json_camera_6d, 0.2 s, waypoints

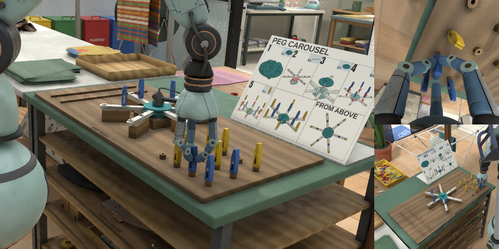R 13 66 1033, -7 94 33, 77 -16 61, 9, tips 0 -10 145, 13 6 146, -13 6 147. Base. Camera 1302, 8 -94 -32
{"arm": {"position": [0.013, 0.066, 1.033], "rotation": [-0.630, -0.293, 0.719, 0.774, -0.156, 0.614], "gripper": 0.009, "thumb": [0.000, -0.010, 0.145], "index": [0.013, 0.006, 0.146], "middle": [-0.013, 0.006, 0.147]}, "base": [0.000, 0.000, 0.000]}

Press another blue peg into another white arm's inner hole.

{"arm": {"position": [0.013, 0.048, 1.028], "rotation": [-0.633, -0.292, 0.716, 0.771, -0.157, 0.617], "gripper": 0.000, "thumb": [0.000, -0.003, 0.142], "index": [-0.001, 0.001, 0.140], "middle": [0.001, 0.001, 0.140]}, "base": [0.000, 0.000, 0.000]}
